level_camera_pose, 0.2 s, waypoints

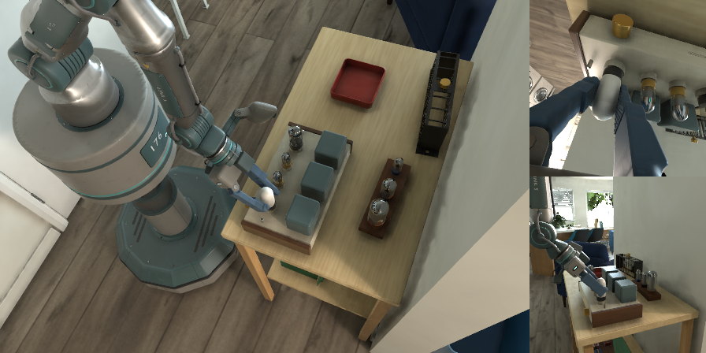R -91 935 427, 59 75 -31, 46 0 89, 30. Camera 1038, -10 89 45, 99 11 0
R477734357559575469546500589030

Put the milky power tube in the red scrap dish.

R477732357559575469546501589000
